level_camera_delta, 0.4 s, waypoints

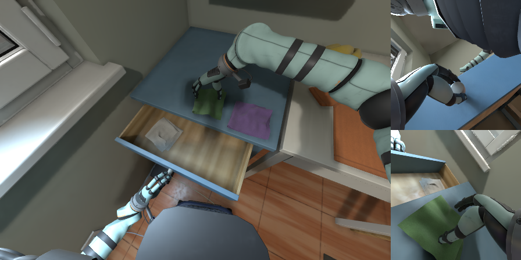R 25 365 329, 0 100 -1, -99 0 17, 70, tips 13 -2 105, 18 81 106, 4 81 105. L -128 487 62, 74 14 66, -10 99 -9, 27, tips 13 -22 104, 18 -60 105, 3 -63 105. Base. Head 9 41. Camera 1149, -5 89 46, 100 6 0

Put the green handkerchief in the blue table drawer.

R508504508501498500501t500499500i500500500m500500500 L497500500500500500485t499480493i498515495m501508498 B500500500
